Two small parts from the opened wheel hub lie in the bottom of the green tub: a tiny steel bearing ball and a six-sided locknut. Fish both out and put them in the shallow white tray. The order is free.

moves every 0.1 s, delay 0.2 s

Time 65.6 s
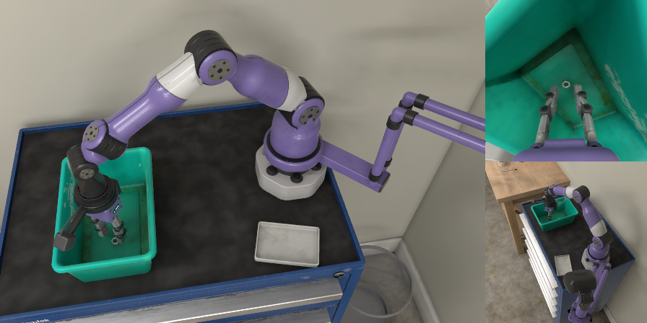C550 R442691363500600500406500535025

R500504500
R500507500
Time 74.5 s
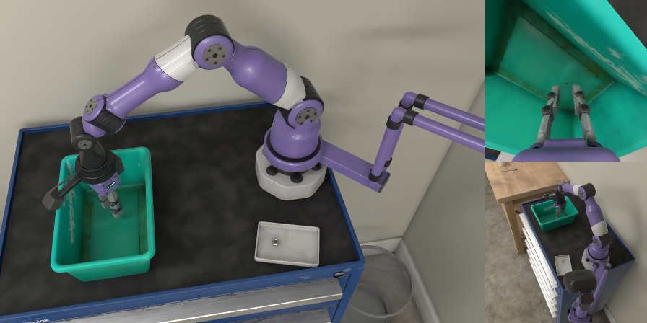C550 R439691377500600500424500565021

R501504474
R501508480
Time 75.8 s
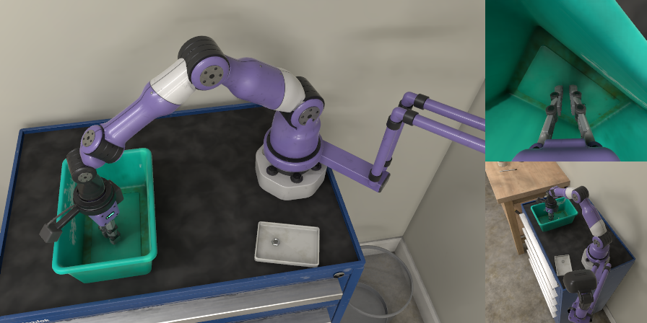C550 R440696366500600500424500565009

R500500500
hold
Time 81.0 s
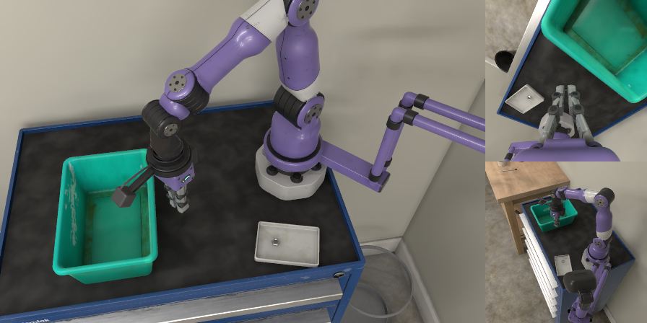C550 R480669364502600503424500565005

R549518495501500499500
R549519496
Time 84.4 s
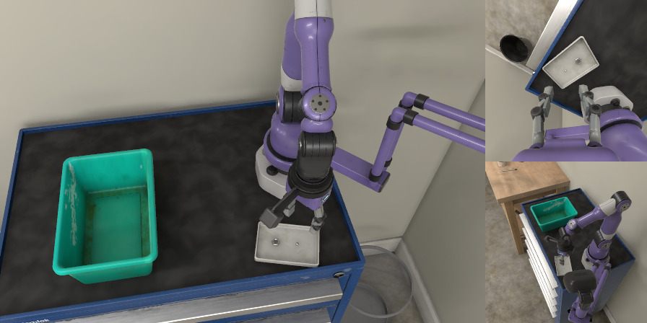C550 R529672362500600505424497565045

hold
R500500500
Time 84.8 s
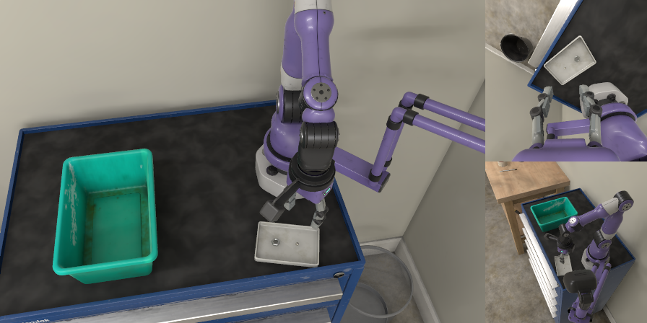C550 R529670362500600505424497565045

hold
hold
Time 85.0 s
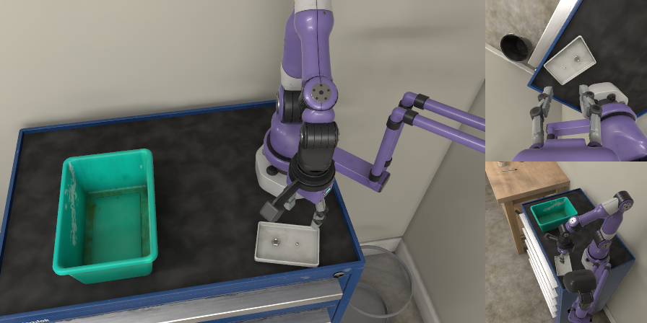C550 R529670362500600505424497565045

hold
hold
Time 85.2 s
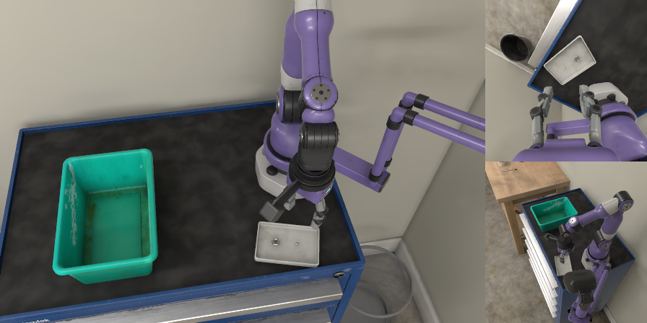C550 R529670362500600505424497565045

hold
hold
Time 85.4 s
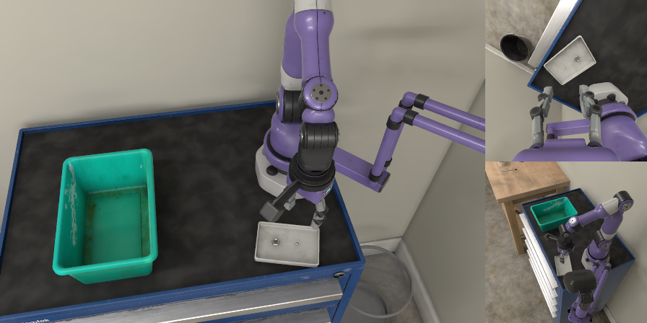C550 R529670362500600505424497565045

done
